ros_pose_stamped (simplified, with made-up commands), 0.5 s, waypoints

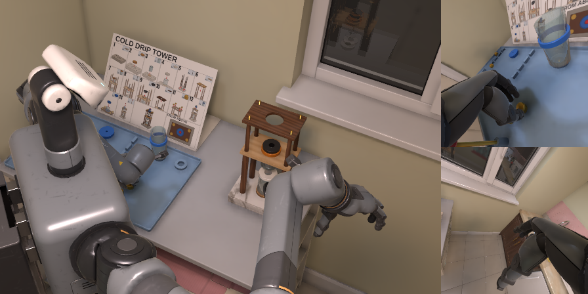R 542 -224 1338, 0 0 -100, 100 0 0, 96, tips 17 -13 122, 29 106 123, 6 107 125, -18 107 121. L 275 488 827, 0 0 -100, 27 -96 0, 26, tips 17 -25 124, 25 -68 125, 6 -68 125, -13 -40 67. Base. Camera -14 -780 2315, 30 62 -72, 91 -40 3
right_pose: {position: {x: 0.5417, y: -0.2240, z: 1.3378}, orientation: {x: -0.708, y: -0.707, z: 0.000, w: 0.000}}
right_gripper: {position: 0.0960}
right_thumb: {thumb_x: 0.0168, thumb_y: -0.0127, thumb_z: 0.1219}
right_index: {index_x: 0.0291, index_y: 0.1060, index_z: 0.1235}
right_middle: {middle_x: 0.0056, middle_y: 0.1070, middle_z: 0.1246}
right_ring: {ring_x: -0.0180, ring_y: 0.1068, ring_z: 0.1211}
left_pose: {position: {x: 0.2752, y: 0.4881, z: 0.8274}, orientation: {x: 0.990, y: 0.139, z: 0.001, w: 0.001}}
left_gripper: {position: 0.0264}
left_thumb: {thumb_x: 0.0170, thumb_y: -0.0252, thumb_z: 0.1238}
left_index: {index_x: 0.0254, index_y: -0.0681, index_z: 0.1252}
left_middle: {middle_x: 0.0056, middle_y: -0.0681, middle_z: 0.1247}
left_ring: {ring_x: -0.0131, ring_y: -0.0401, ring_z: 0.0668}
base: {forward: 0.0000, left: 0.0000, turn_left: 0.000}

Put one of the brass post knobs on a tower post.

right_pose: {position: {x: 0.5421, y: -0.2241, z: 1.3375}, orientation: {x: -0.708, y: -0.707, z: 0.000, w: 0.001}}
left_pose: {position: {x: 0.2739, y: 0.4855, z: 0.8030}, orientation: {x: 0.991, y: 0.134, z: 0.001, w: 0.000}}
left_gripper: {position: 0.0267}
left_thumb: {thumb_x: 0.0165, thumb_y: -0.0250, thumb_z: 0.1239}
left_index: {index_x: 0.0256, index_y: -0.0678, index_z: 0.1243}
left_middle: {middle_x: 0.0056, middle_y: -0.0679, middle_z: 0.1241}
left_ring: {ring_x: -0.0131, ring_y: -0.0401, ring_z: 0.0665}
base: {forward: 0.0001, left: 0.0001, turn_left: -0.001}
